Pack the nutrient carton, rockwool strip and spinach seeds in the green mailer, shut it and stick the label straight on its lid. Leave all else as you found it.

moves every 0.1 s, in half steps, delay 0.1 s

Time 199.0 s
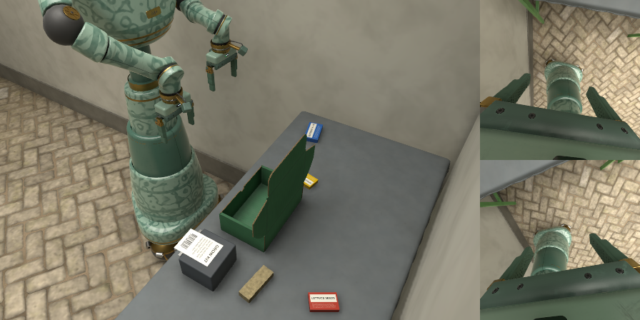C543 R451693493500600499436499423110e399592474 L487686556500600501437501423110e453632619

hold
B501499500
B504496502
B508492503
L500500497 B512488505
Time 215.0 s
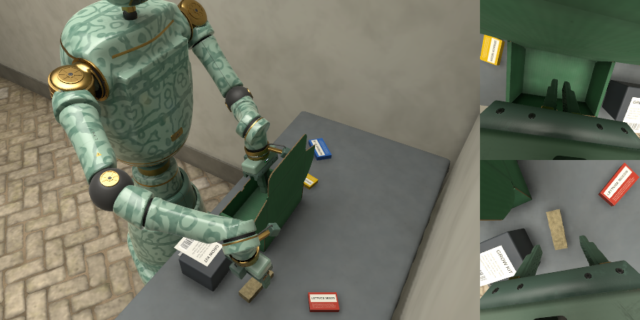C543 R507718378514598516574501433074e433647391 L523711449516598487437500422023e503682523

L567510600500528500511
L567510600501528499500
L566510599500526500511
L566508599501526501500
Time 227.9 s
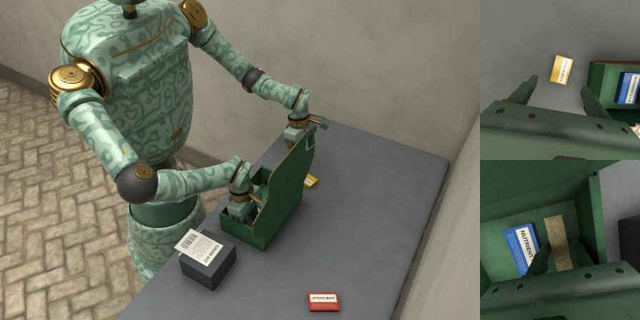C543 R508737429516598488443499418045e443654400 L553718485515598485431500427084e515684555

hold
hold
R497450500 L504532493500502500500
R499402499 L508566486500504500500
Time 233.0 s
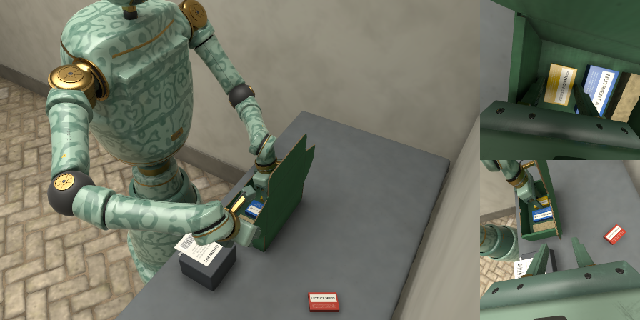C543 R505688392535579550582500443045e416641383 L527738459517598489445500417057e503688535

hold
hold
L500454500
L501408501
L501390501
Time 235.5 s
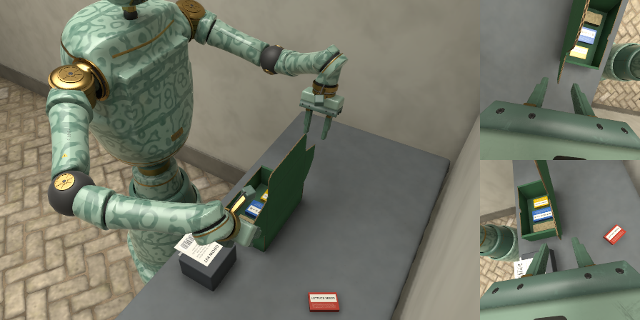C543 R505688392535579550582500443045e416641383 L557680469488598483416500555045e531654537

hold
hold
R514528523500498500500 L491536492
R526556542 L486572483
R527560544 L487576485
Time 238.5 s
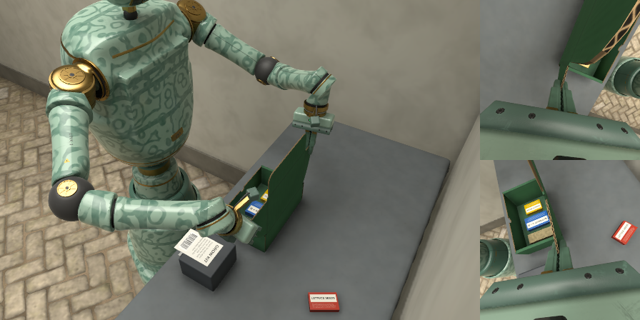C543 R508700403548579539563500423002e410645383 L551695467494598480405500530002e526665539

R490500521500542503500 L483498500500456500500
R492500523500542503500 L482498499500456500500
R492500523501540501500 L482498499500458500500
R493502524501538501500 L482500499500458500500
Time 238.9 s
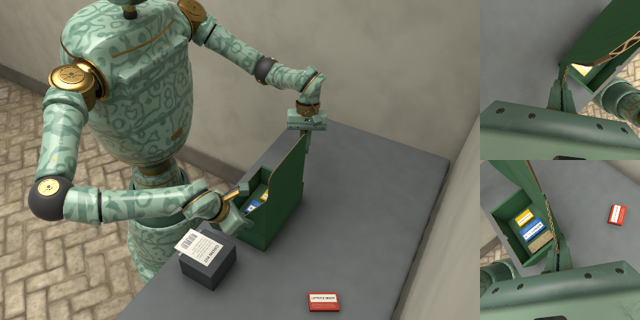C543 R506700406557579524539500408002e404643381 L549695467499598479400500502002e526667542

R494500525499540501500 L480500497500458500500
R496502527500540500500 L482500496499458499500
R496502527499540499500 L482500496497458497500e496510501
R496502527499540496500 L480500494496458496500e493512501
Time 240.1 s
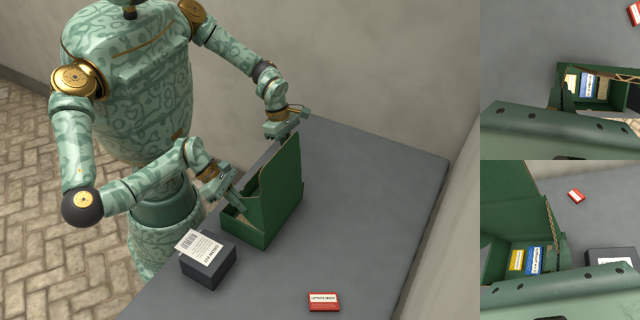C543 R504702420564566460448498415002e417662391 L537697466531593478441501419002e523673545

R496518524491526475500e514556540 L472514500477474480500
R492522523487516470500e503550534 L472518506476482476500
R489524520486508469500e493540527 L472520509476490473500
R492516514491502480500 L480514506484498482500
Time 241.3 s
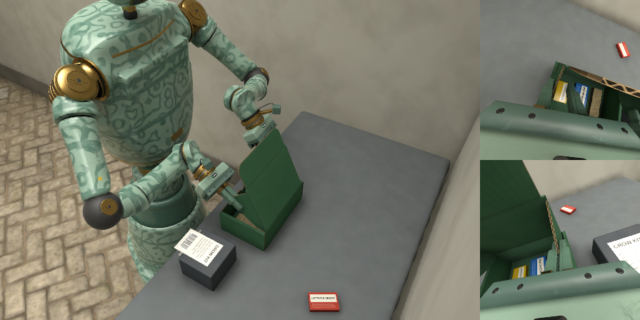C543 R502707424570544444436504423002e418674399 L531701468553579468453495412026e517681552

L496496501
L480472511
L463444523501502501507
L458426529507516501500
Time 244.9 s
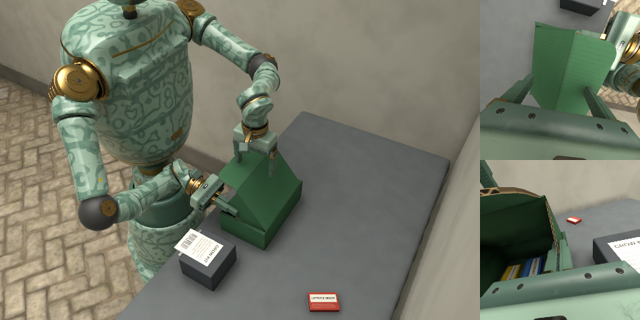C543 R499713425581520445444500417002e415676399 L511691445499600500416500555098e519653515

L504558499
L506556497
L506550497
L507544496
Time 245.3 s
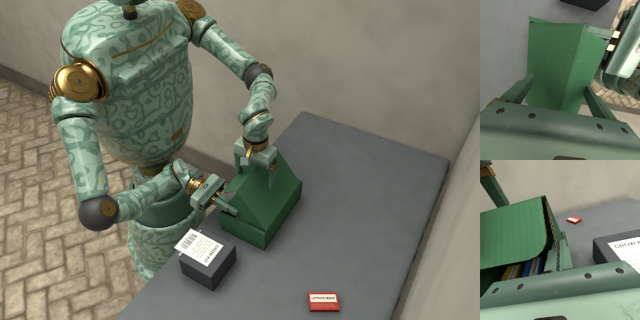C543 R499712425581521445444500417002e415676399 L512704445499600500416499555098e516660516

R500500500500502500512 L507540496
L504526496
hold
hold
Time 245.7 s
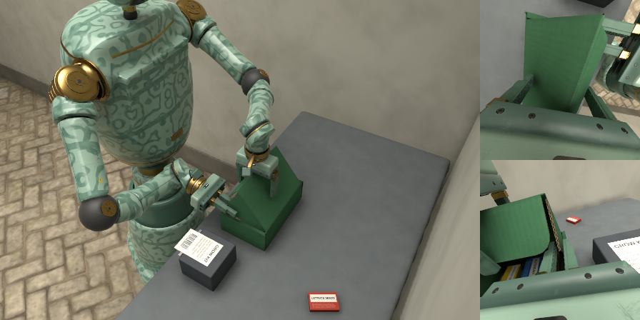C543 R499713425581520445444499417014e415676400 L513709444500600500416500555098e514663516

R497500503
R473500519
R446498534
R430498543e463522512
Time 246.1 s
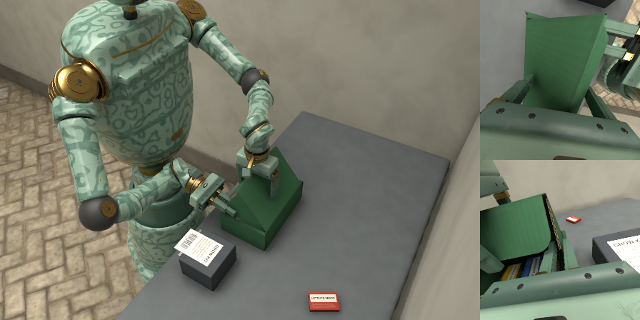C543 R495713427581521445444500417014e411679401 L513709444500600499416500555098e514663516

R432498543500500500500e466522514
R458500529e477516511
R483500511
hold
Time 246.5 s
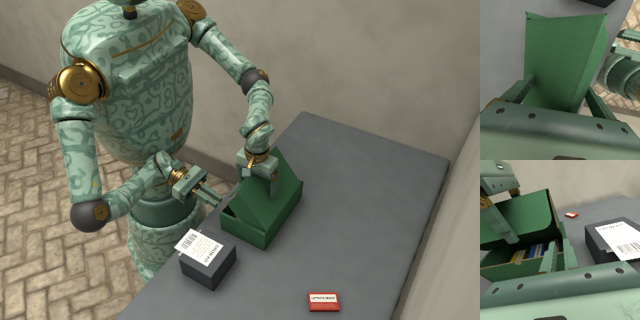C543 R484712434581521445444499417014e407682403 L513709444500600499416500555098e514663516

hold
hold
hold
R474500461 L501506501501498501497
R450500425499500501503e447444445 L501512501501498501496
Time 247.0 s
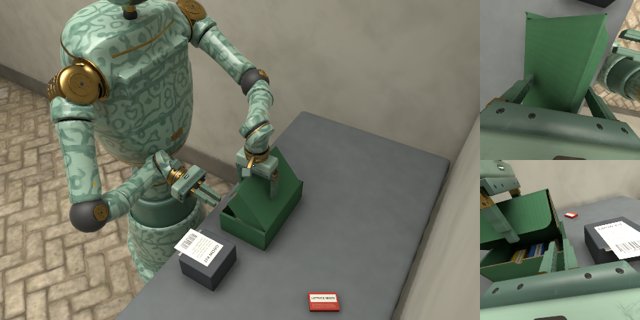C543 R482713432581521445444500417014e404680401 L513709444500600499416500555098e514663516

R446498430484496510500 L500516500
R456498456466492520500 L497516503503500503495
R462500476449490529500 L496516504
R460500486441488534505e494484489 L496518504501500504496
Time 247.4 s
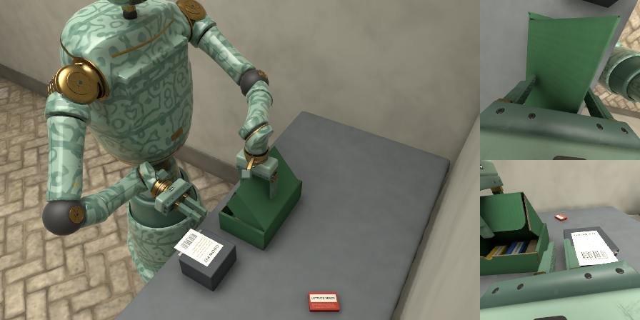C543 R470712420581519444452468419022e396671393 L513711444502600498416503554088e514664516

R459500487437488539500e497484489 L494522506
R462498487437488539504e496484490 L493522507
R462498487437488539500e494486492 L490524507
R460498489435488537503 L490522507
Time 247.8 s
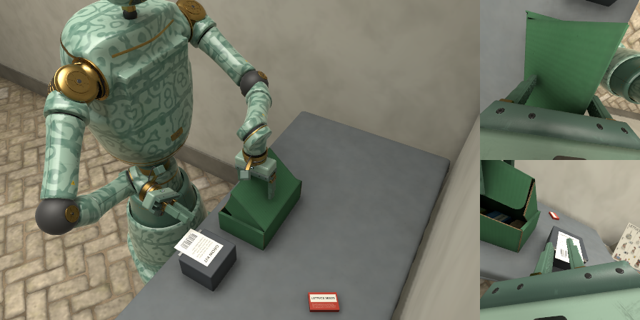C543 R462712418581516444475423441029e395667391 L512713445502600498416503554088e514666517

R460498489435488537500e479490493 L492522506
R462500487438488537503e465490496 L493520504506500506504
R462500490437486539500e459488499 L492520506
R465498490439488536500e465488499 L492520506503500506505
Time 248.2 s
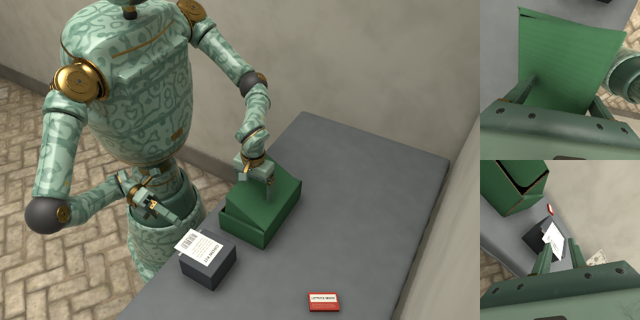C543 R454712416582513444500403477032e389665390 L511715445502600499416503554093e513667518

R479500493463492523500e479492499 L490522507
R492500497e493496499 L490522507503500506508
L489522509
L489520509
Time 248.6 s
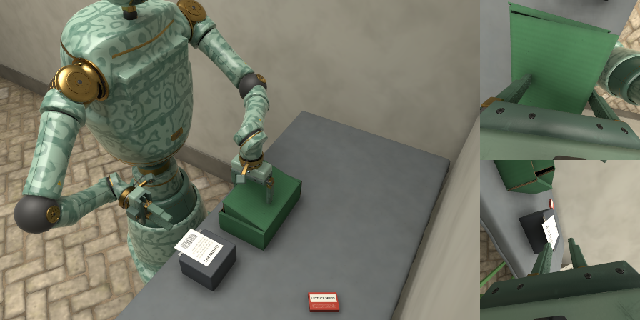C543 R451712415583513445511401493032e386663389 L509718446501600499416502554106e512669519

L489522509
L493520507
L496514504
L497508503
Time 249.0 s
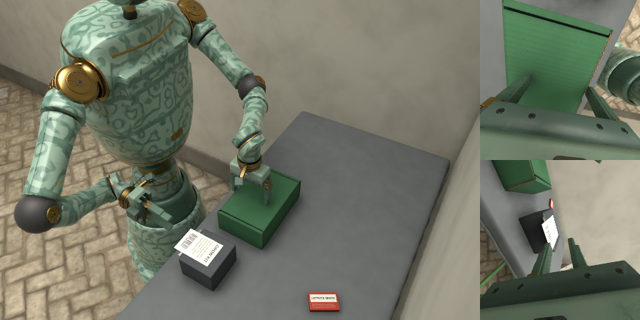C543 R451712415583513445511401493032e386663390 L508720447501600499416501555106e512670520

L499484504
L500454506
L509420506
L513404510
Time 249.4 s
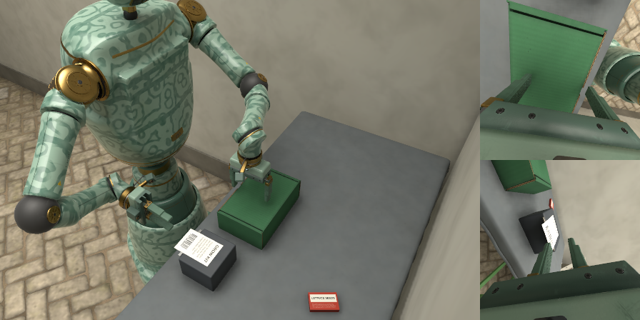C543 R451712415583513445511401493032e386664389 L509712448500600499416500554106e515666520

L516398510e534442497
L516404510e531440497
L509438506e520458497
Le507484499
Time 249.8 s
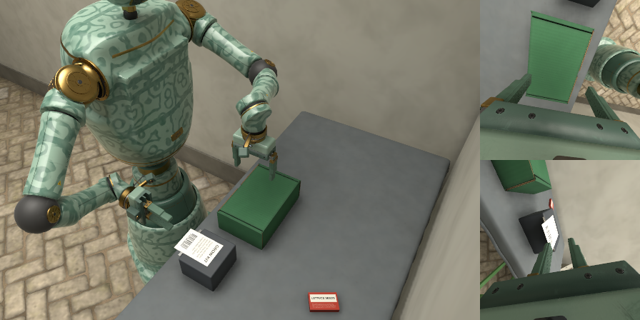C543 R451712415583513445511401493032e386663390 L511693450500600499416500554106e522655520

R500500500 L499498501
hold
hold
hold
R511522491 L513500493500500500470
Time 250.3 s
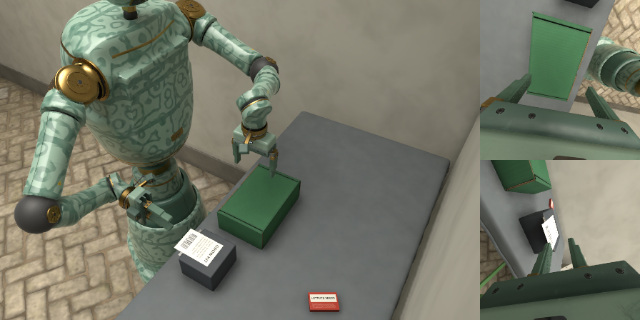C543 R451712415583513445511401493032e386663389 L511693450500600500416500554106e522655519

R523540483 L527500484501500499460
R528538480 L531498480501500499460
R530526481 L531498480500500500460
R531514480 L528498483500500500460
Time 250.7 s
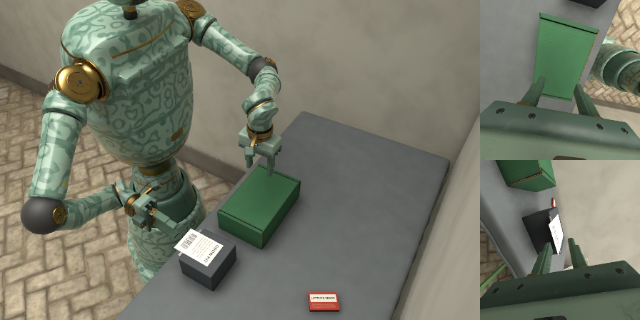C543 R457719411583512445510401493032e390666390 L517693446500600501416499554028e520653516

R531508480 L525500483499500499484
R521504487 L517500489
hold
hold
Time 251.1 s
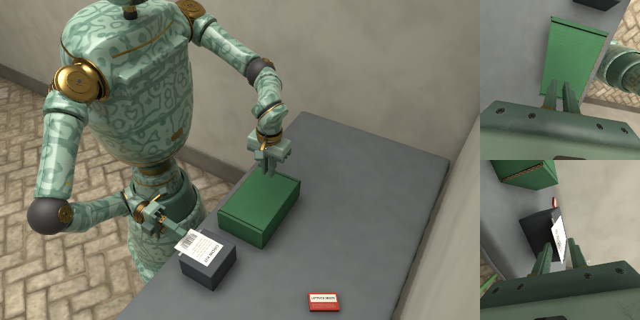C543 R462720408583513445510401493032e393665390 L521693444500600500416500554012e519652514

R497500500500500500468
hold
hold
hold
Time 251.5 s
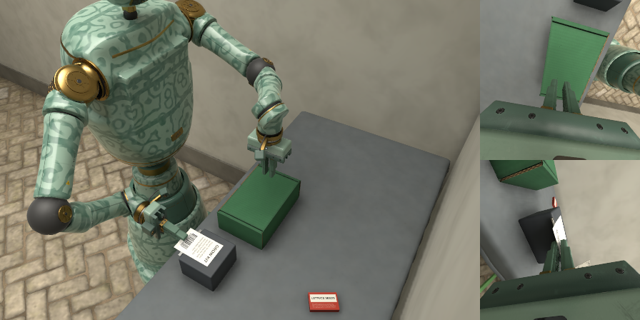C543 R461720408583512445510401493000e393665390 L521693444500600500416500554012e519653514

R499500501500500500500
hold
hold
R494474506e497486492
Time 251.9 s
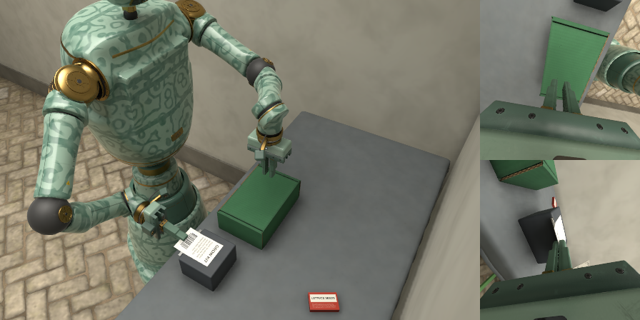C543 R461720408583512445510401494000e393665390 L521693444500600500416500554012e519653514

R489448509
R483434514e466470489
R486434511e463472492
R496448513
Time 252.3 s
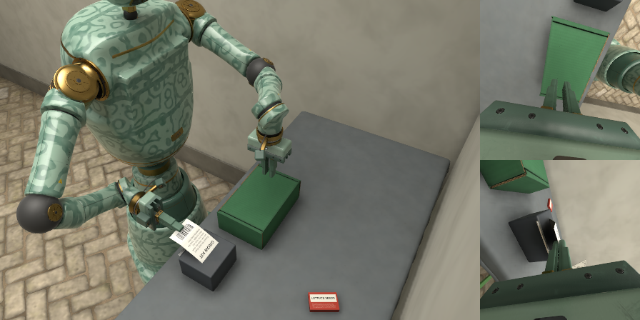C543 R459708410582513445511401493000e387660387 L521693444500600500416500554012e519652514

R510466518
R530482532
R550492546
R571498562499498499500
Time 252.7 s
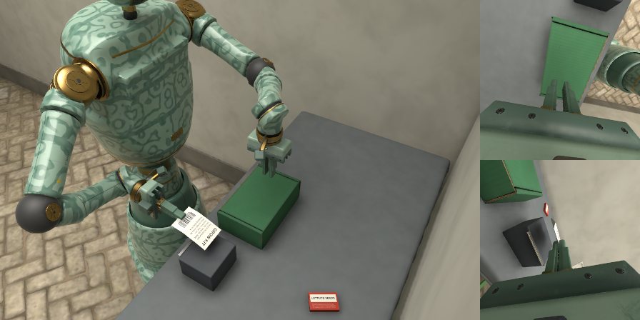C543 R466704418583513445511401493000e392664389 L521693444500600500416500554012e519653514

R585502576e588568542
R592504583e596568553
R595502586e594560562
R595500586e591552570
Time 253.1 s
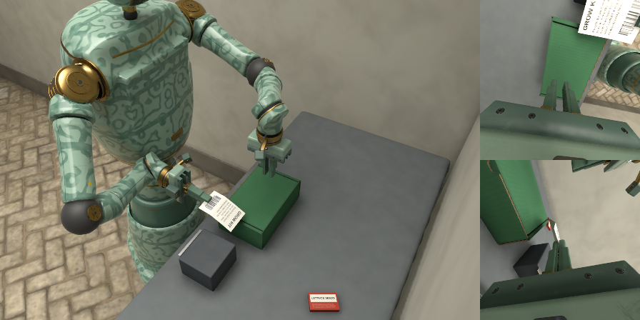C543 R487705436583512445510401494000e411678400 L521693444500600500416500554012e519653514

R594502584e588540573
R594504584e585530576
R588502579e578520572
R554500551
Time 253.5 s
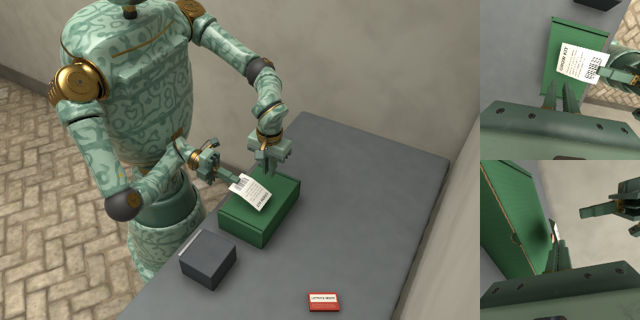C543 R506705452583512445510401493000e429685416 L521693444500600500416500554012e519652514

R518500518
hold
R499500499500498500500
hold
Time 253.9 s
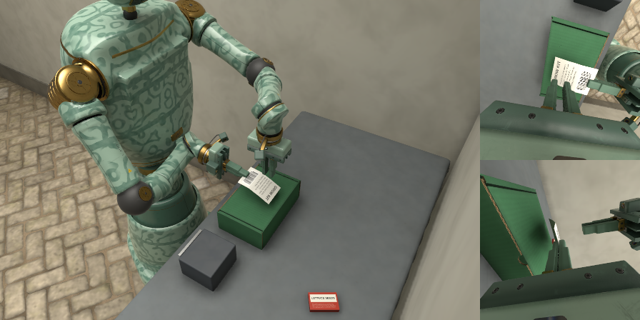C543 R506705453583512445511401494000e431686419 L521693444500600500416500554012e519653514

hold
hold
hold
hold
R499510499 L501534499
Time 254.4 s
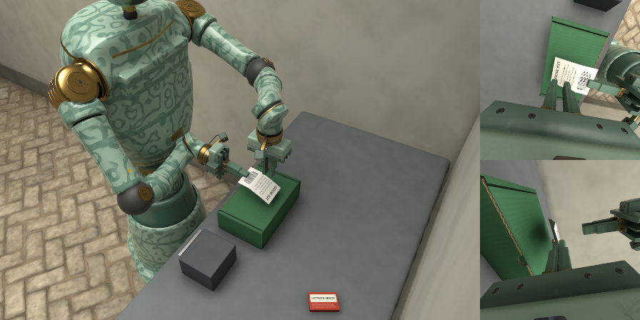C543 R507705453583512446511401494000e431686418 L521693444500600500416500554012e519653514

R497520497 L504570496
R499526496 L506586494
R499526496 L507584496
R499524499500502500500 L506572497
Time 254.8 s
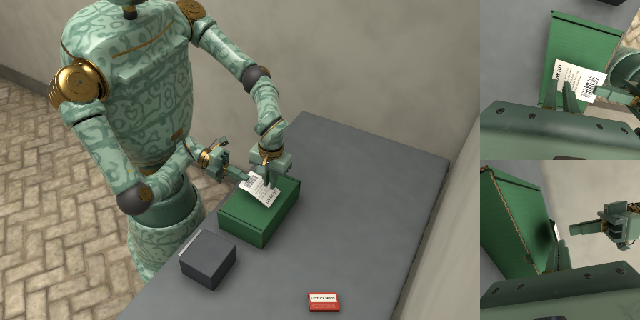C543 R506711452583512445510401494000e430686419 L523712443500600500416500554012e514660514

R499524499 L501560499
R499524499 L500546500
R499522499500500500512 L500538500
R499514499 L500522500
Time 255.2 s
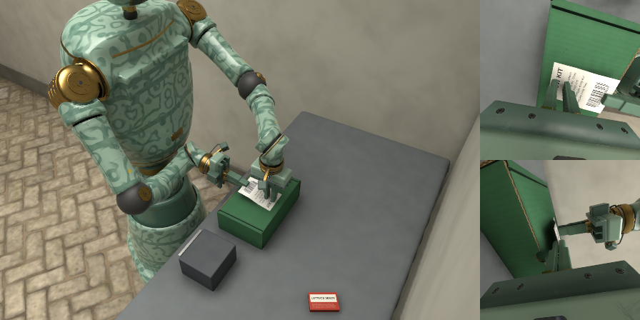C543 R506715452582512445510401494002e430688420 L523720442500600500416500554012e511664514

hold
hold
R496500501
R479498513e493506504
